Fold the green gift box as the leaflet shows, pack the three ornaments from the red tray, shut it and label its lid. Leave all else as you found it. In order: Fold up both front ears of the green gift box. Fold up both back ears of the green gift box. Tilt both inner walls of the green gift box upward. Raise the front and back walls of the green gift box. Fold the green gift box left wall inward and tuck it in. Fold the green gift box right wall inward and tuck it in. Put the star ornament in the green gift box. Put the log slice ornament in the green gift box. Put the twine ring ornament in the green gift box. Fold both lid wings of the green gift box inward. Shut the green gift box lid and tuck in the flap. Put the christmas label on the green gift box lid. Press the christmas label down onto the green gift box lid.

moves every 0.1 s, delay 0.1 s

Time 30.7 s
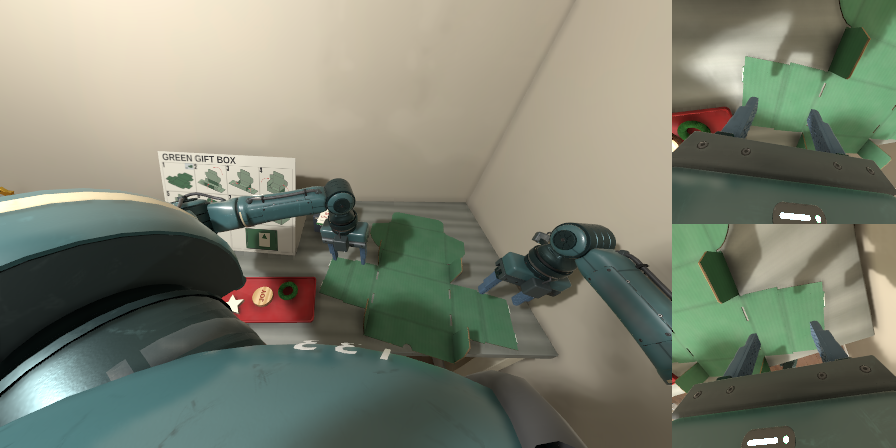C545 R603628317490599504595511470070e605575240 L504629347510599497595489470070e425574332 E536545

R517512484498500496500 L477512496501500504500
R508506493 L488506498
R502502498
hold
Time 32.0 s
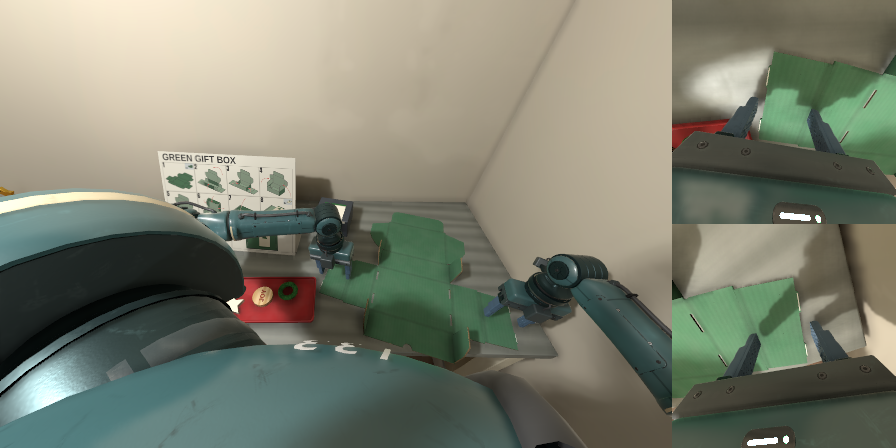C545 R607642312493600502595507471070e604579237 L498643346507600498595493470070e422577329 E536545

R494502501 L506503498
R493500503 L509502497
R493501503 L510501497
L508501497
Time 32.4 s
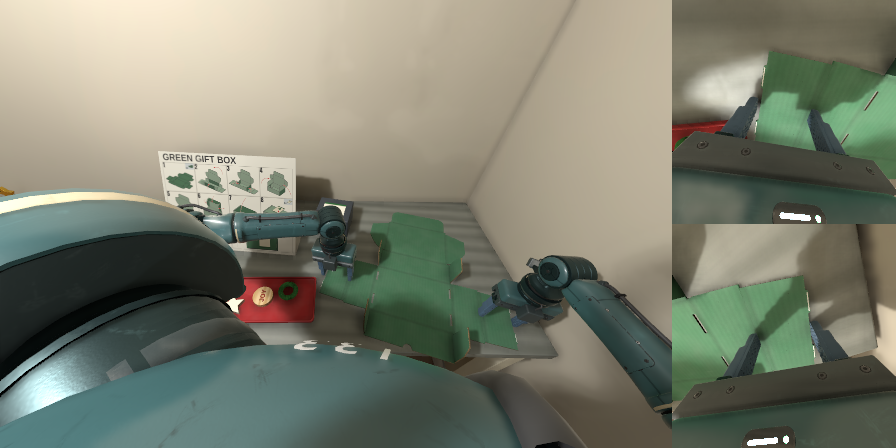C545 R604643313494600502595506470071e603580238 L500644345505600498595495470071e425578329 E536545

hold
hold
R496499501 L506500498
R496498501 L507498498
R495495501 L507494498
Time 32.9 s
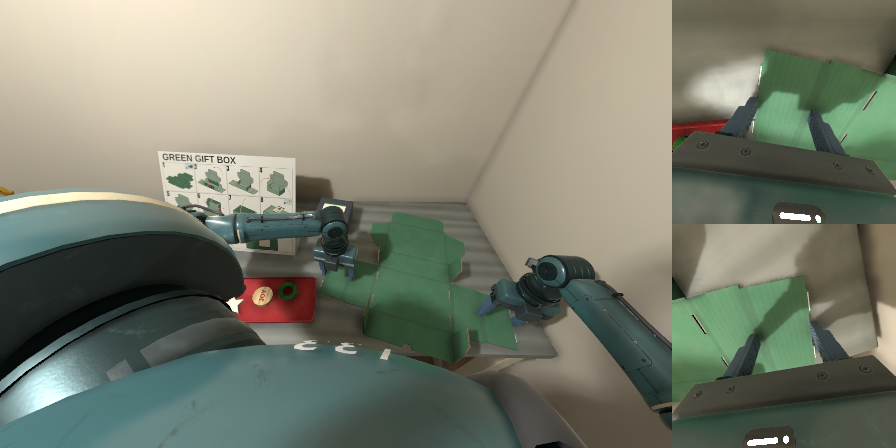C545 R604643313495600502595506470071e603580238 L500644345505600499595495470071e425579330 E536545

R494490502 L506490498
R492486503 L507486497
R491484504 L509483497
R488483504 L512482496
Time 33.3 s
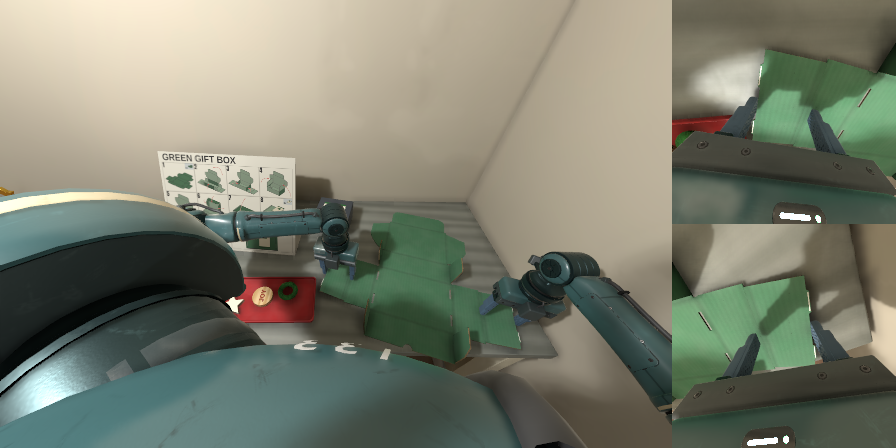C545 R604639313495600501595505470072e604580238 L500641345505600499595495470071e425578330 E536545

R486483505 L514482495
R482484505 L518482494
R479486506e500497505 L521484493
R475489507 L525488491
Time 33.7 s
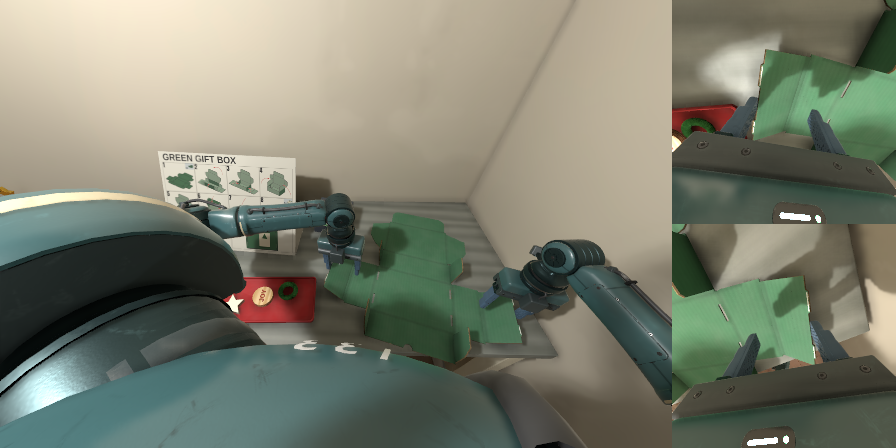C545 R600632315496600502595505470072e604578239 L504633344504600499595495471071e428577332 E536545

R473493508 L527492491
R472498508 L528497490
R475501507 L525501491
R484504504 L515504494
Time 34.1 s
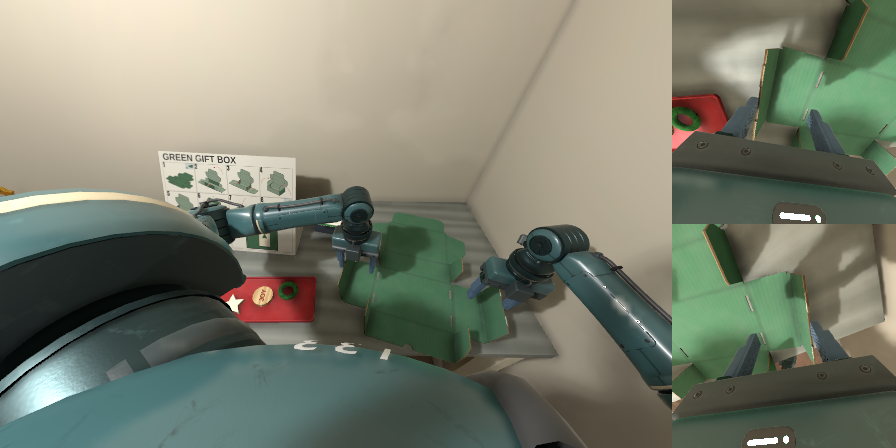C545 R591626318495600502595505470071e603577243 L514627341505600499595495471070e437579334 E536545

R495503501 L504504498
R511498496 L488498503e485492501
R524492492 L475492507
R532490490501500502500 L468489510499500498500
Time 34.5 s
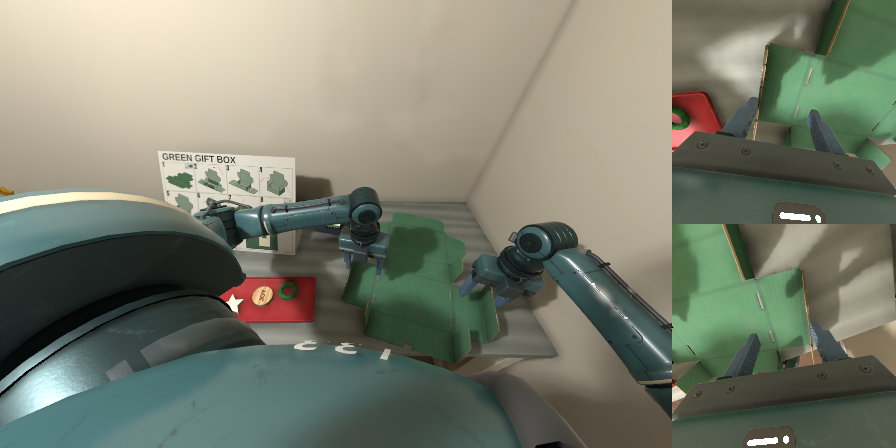C545 R589626318494600502595506470070e602577243 L515627340506600498595494470070e438579334 E536545

R531491491501501502514 L473490509499500498514
R516490493501506503500 L500489507499500500500
R498488495502511503500 L530487505498500502500
R490491495503515503500 L548489504498501503500
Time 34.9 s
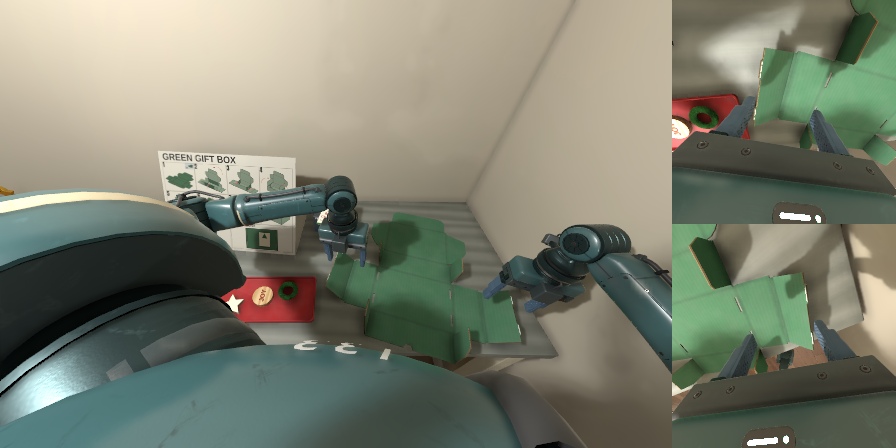C545 R600622314491600504594509467084e607575238 L507622344508600497595492470082e430574334 E536545

R489496494502518502500 L553494503498501505500
R488499493502519501500 L553498504499500506500
R489499494502518501500 L551502505499500505500
R489499494502518501500 L551509506499500503500
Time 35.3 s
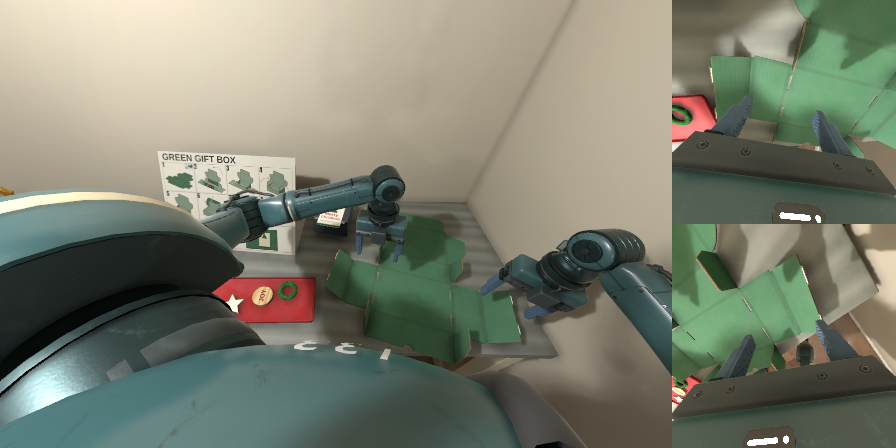C545 R595619312490599510583514445084e607578233 L528619346501600494595498470084e455577338 E536545

R489499494502518501500e500506490 L550516508
R489498494502518502500 L548522509
R489499493502518502500 L545525509
R490499494502519501500 L538523508
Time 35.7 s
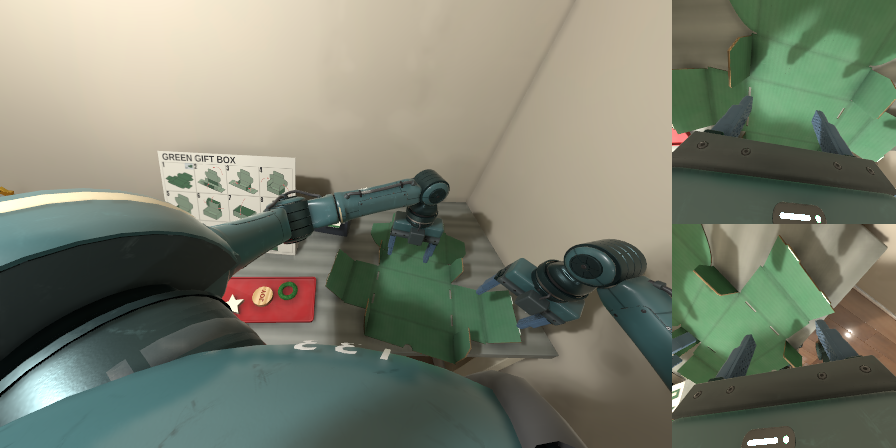C545 R590618309492598516565518426084e607581228 L550625349497600493595501470084e479575335 E536545

R489499494502518501500 L530518507
R489498494502518501500 L517511504
R489498493503518501500
R489499493503518502500
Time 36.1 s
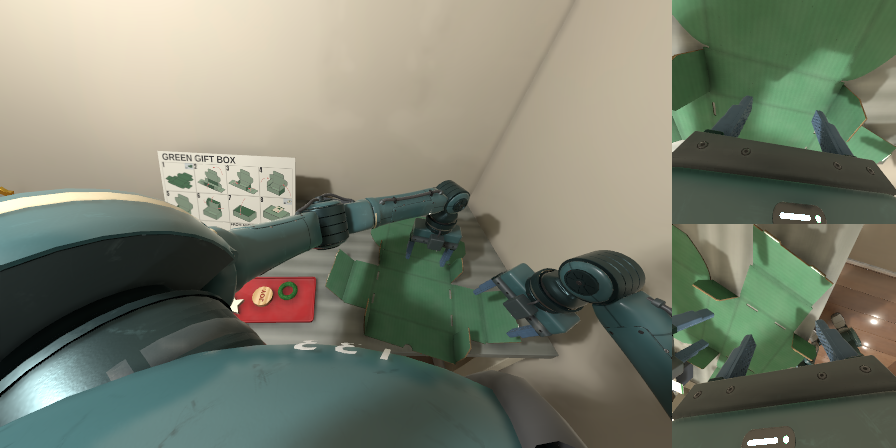C545 R585618306495598521541521412084e605585225 L563633351497600493595501470084e494572329 E536545

R489499493502519502500
R490498494502518501500
R490499494502518501500
R490499493502518501500
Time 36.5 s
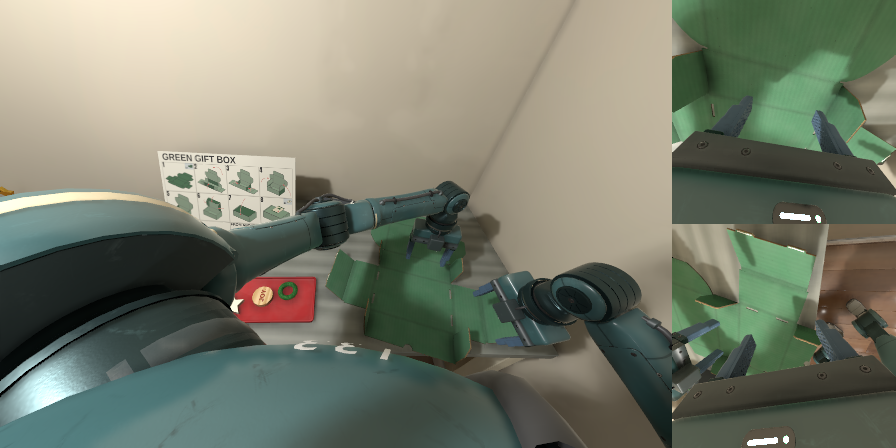C545 R581617304500596526516526405084e602589222 L563633351498600494595500470084e494572329 E536545

R490499494502518501500
R490500494502518502500
R491501494502518502500e492507498
R492505493499515501500
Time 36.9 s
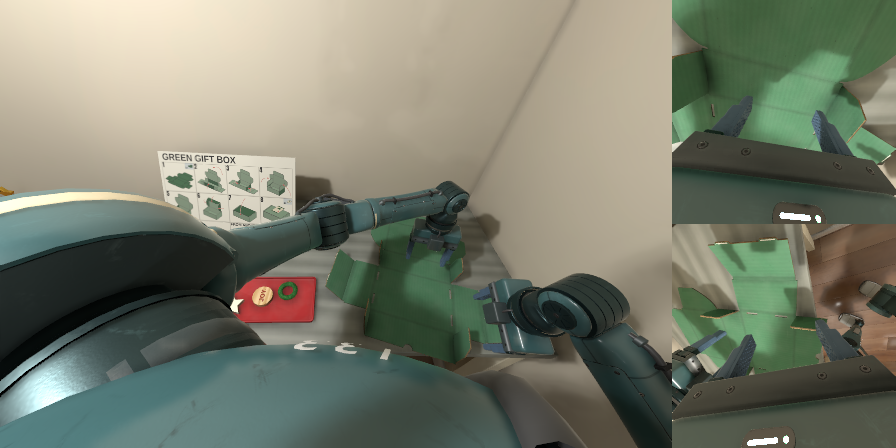C545 R576617301505596529489529405084e598594220 L563633351498600494595500470084e494573329 E536545

R492511492496511502500
R493520491492507503500
R496524492490502503500
R498517495493500502500
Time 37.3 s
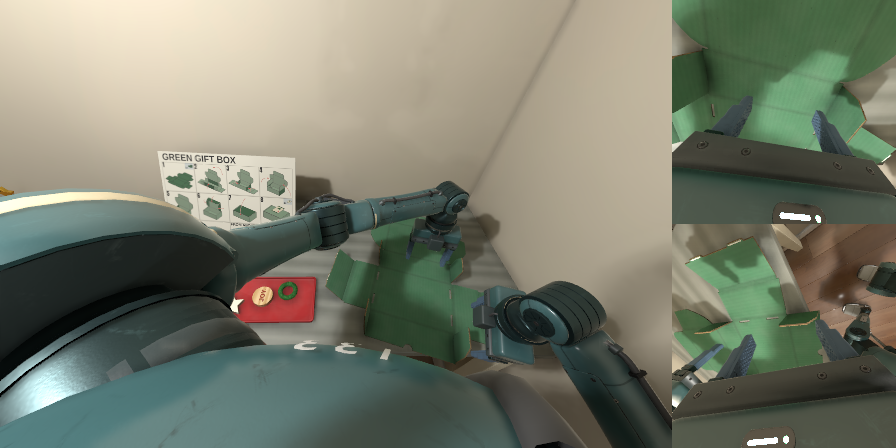C545 R573621298507597523471524407084e595596220 L563633351498600494595500470084e494573329 E536545

hold
hold
hold
hold
hold
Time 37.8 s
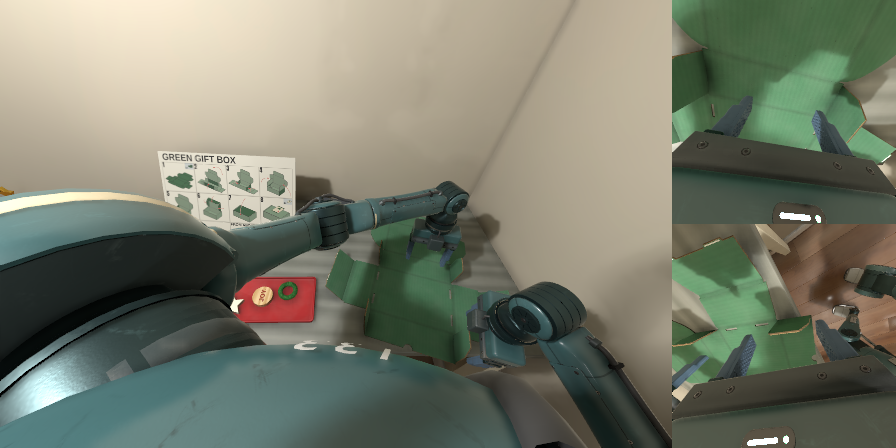C545 R572626296505598517471517406084e593597221 L563633351498600494595500470084e494573329 E536545

L501500501
hold
L501499500
hold
hold
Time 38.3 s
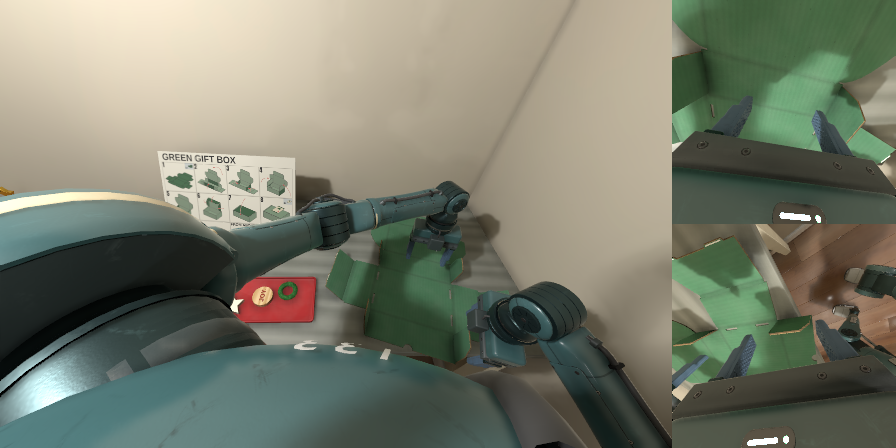C545 R572626296505598517471518406084e593597221 L563633352498600493595500470084e494572329 E536545

R500505500 L500513500
R500510500 L500524500
R500512500 L500525500
R500512500 L500519500
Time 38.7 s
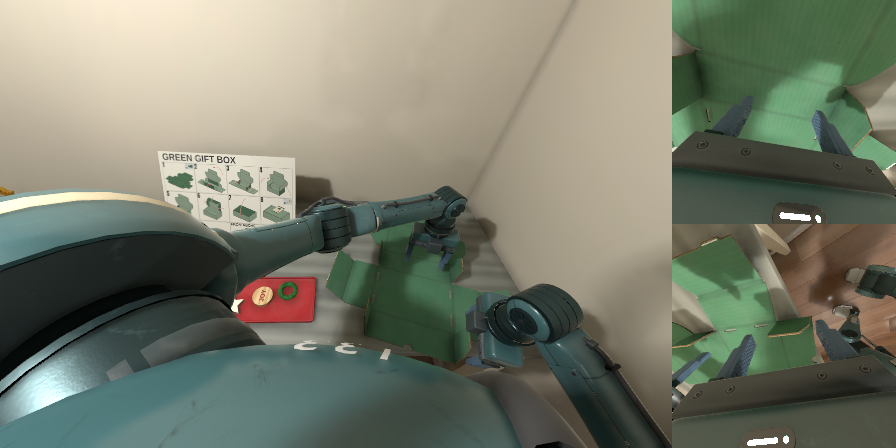C545 R572628296505598517471518406084e593598220 L563638352498600493595500470084e495574328 E536545

R500511500 L500515500
R500509500 L500512500
R500505500 L500508500
hold
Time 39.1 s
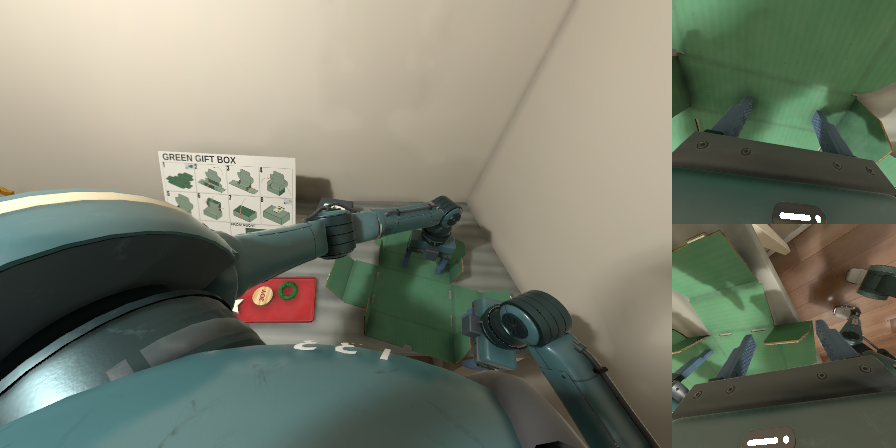C545 R573633296505598517471518406084e593599219 L563644352497600494595501470084e498574326 E536545

hold
hold
R502499506
R503496511
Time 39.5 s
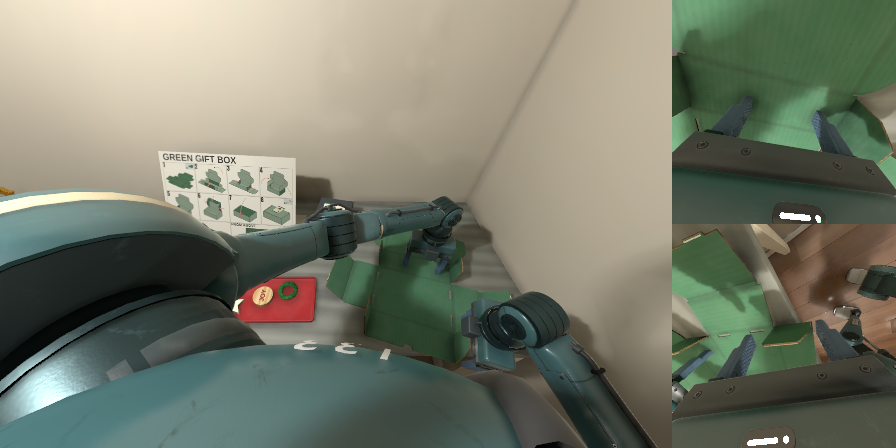C545 R573633297505598517471518406084e592599219 L563644352497600494595501470084e498574326 E536545

R504492512
R504489510500500500491
R506486513
R506485516
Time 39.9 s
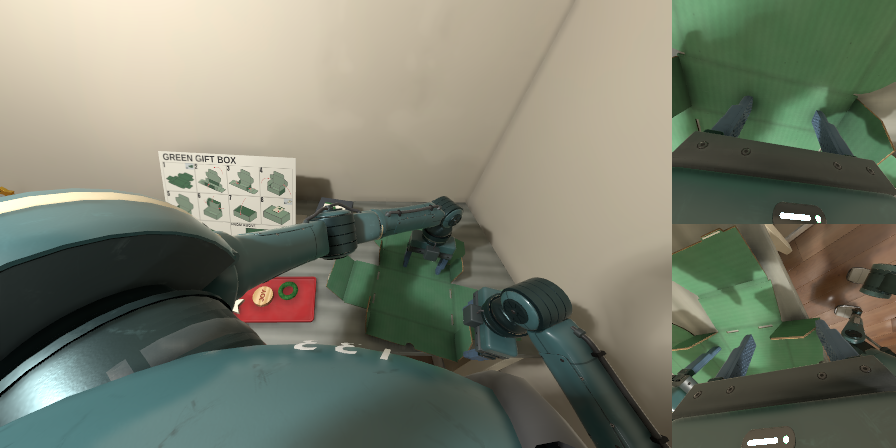C545 R574629301505599516471517406081e593598223 L563644352497600495595501470084e498574326 E536545

R507487521503500499500
R508491524504500499500e503492514
R509494526506500499500
R509498526507500498500
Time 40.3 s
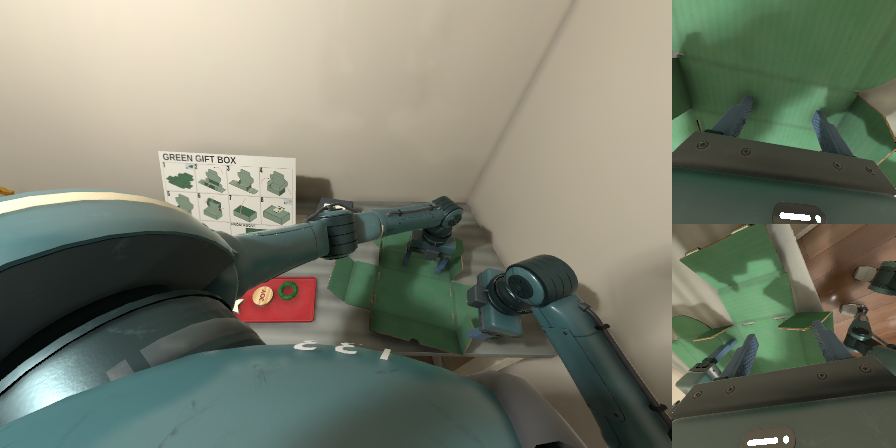C545 R577623309506598519471520406076e593595230 L563644353497600495595501470084e498574326 E536545

R508504524507500498500
R507508521506500498500
R506512516505500498500
R505515512504500498500
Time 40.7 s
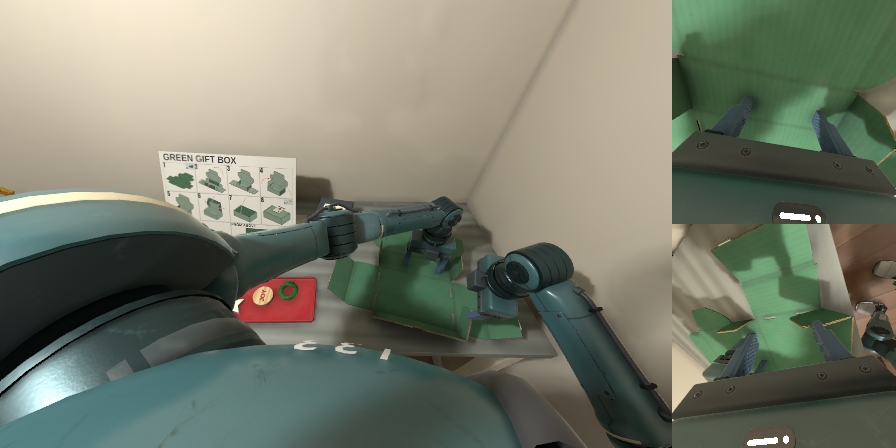C545 R580622318508596527472528408075e593593234 L563644353497600495595501470084e498574326 E536545

R503515506503500499500
hold
hold
hold
R502514503500498500500
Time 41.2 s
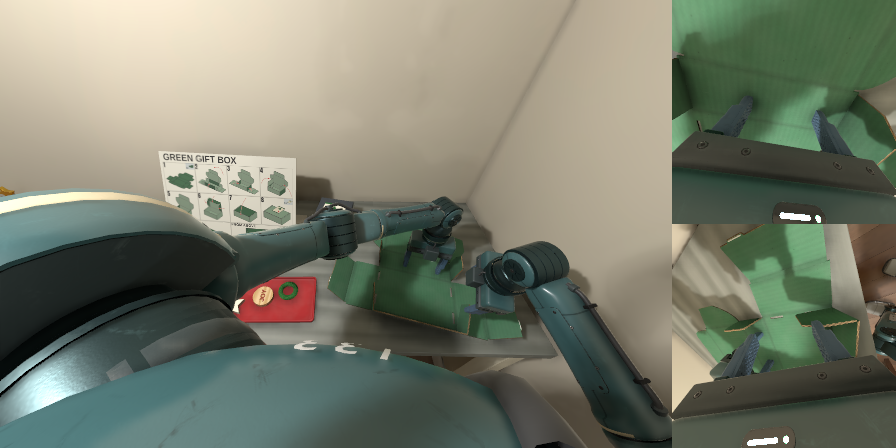C545 R581622321509595529472531409074e593593235 L563644353497600495595501470084e498574326 E536545

R502514508500497500500
R503514510
R503513509
R502512505501499499500
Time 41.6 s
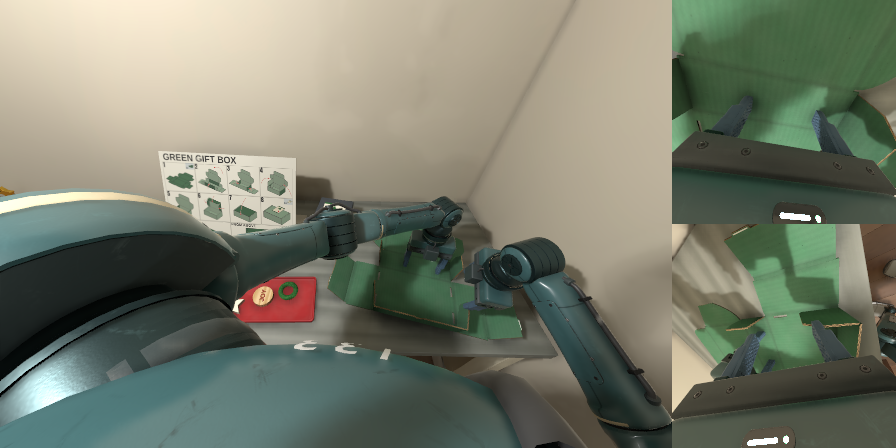C545 R581623324508595529474530408075e592592237 L563644352497600495595501470084e498574326 E536545

hold
hold
hold
R499503489497500501500
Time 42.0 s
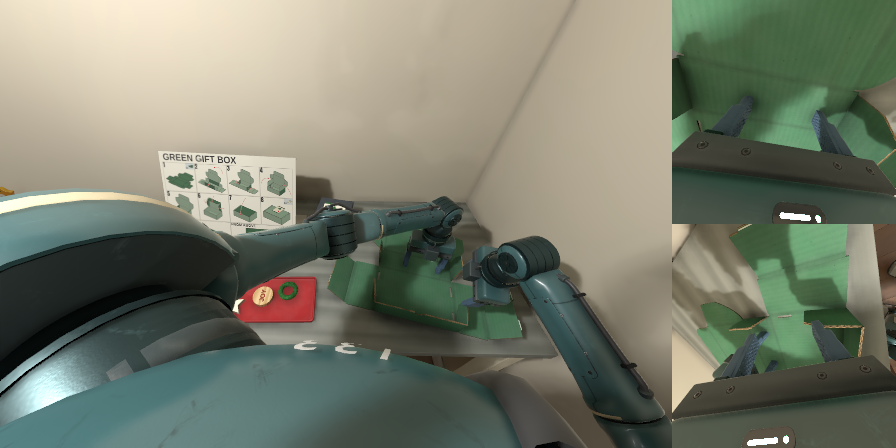C545 R582624325509595530475532409075e592592238 L563644352497600495595501470084e498574325 E536545

R497498480495500501500
R495497474495500501500
R494498472495500501500e507503486
R493500472495500502500
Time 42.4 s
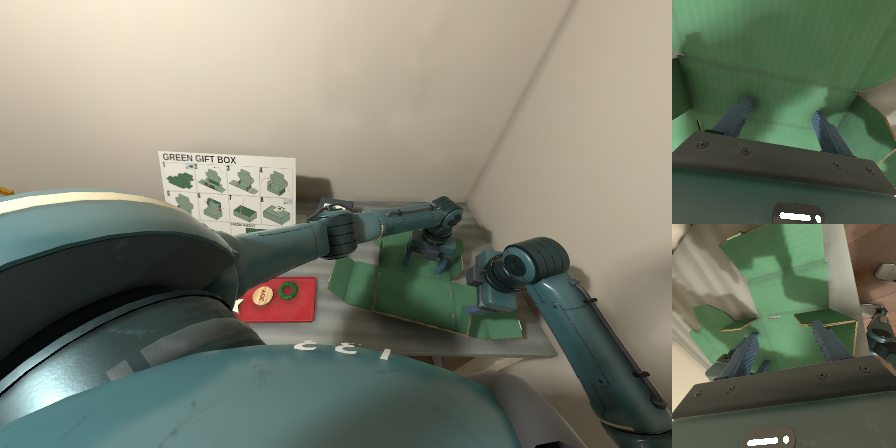C545 R580621318507597525474526407076e593592236 L563644352497600495595501470084e498574326 E536545

R493503472495499502500
R494509476496499501500
R496514482497500501500
R500509497
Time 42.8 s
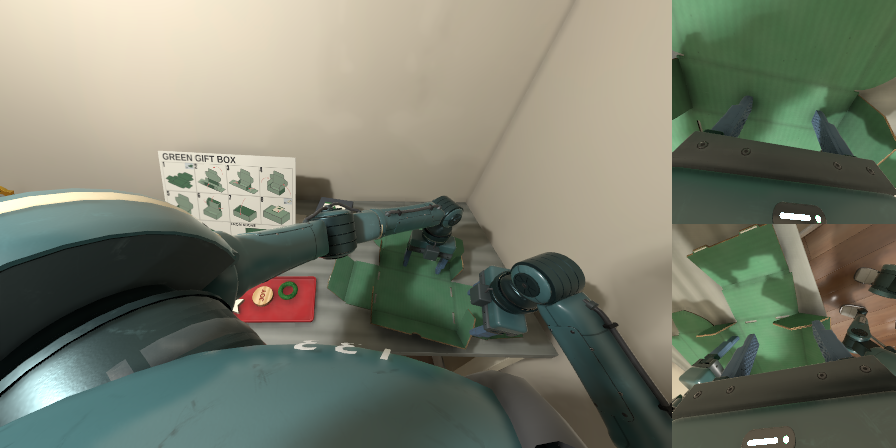C545 R576623306505598518474519405076e594595227 L563644352497600495595501470084e498574326 E536545

R504500514500500500500
R506495524503500499500
R507495526506500498500
R508500525507500498500
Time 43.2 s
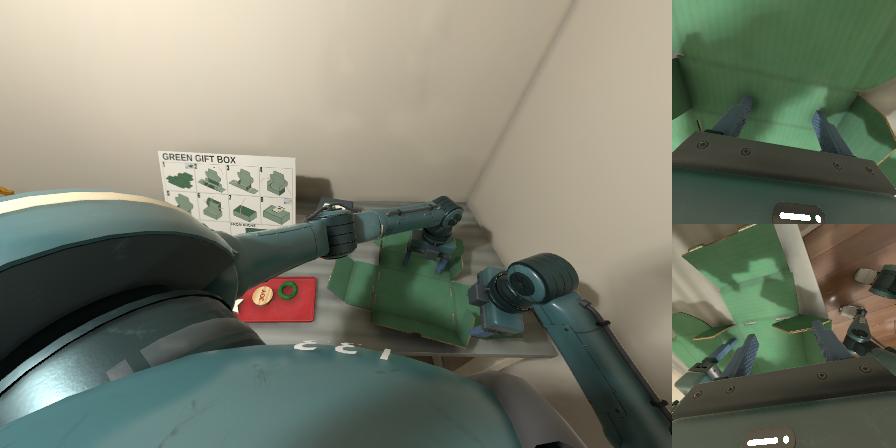C545 R578623310505598519474520405076e594594231 L563644352497600495595501470084e498574326 E536545

R507504523507500498500
R505508519505500499500
R504510514504500499500
R502509508
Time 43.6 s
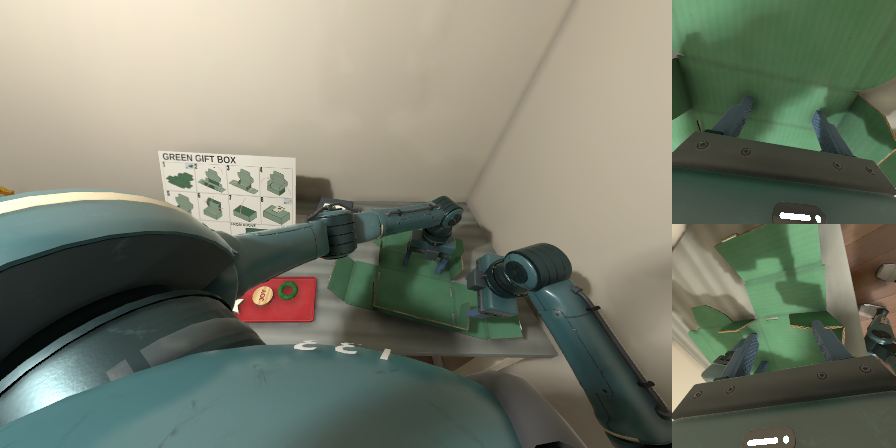C545 R581623319507596528475529408075e593593235 L563644353497600495595501470084e498574326 E536545

hold
hold
hold
R501508503501501500500 L497491501496499500460
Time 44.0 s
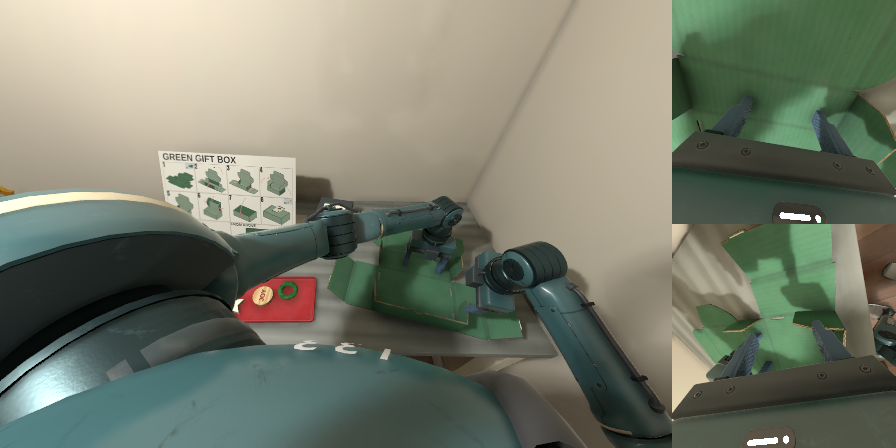C545 R581623321508595529475530408075e593593235 L563644353497600495595501470084e498574326 E536545

R501509506 L493475505494498500460
R500508504 L487462513494497500460e485487519
L477460516493498501460
R499506499 L466465518494499501464
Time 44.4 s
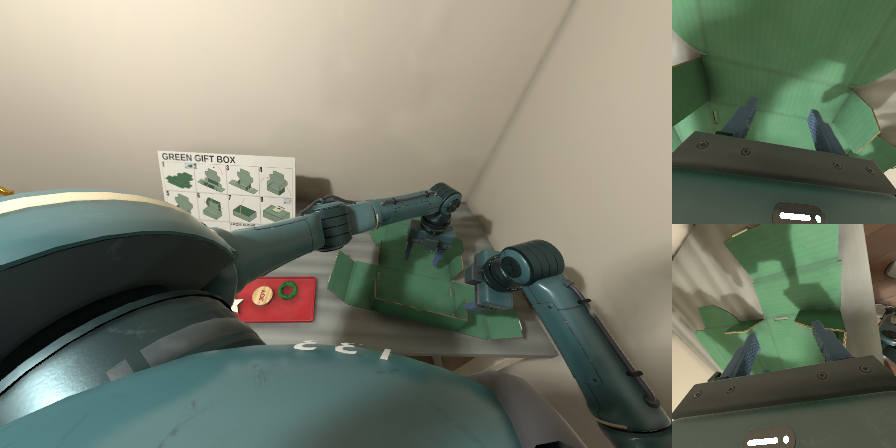C545 R581624323508595530474531408075e592592236 L560634355497599489596500472066e494572330 E536545

L460475520495500502500
L458487525496500502500
L461497527496500501500
L471512520496500501500
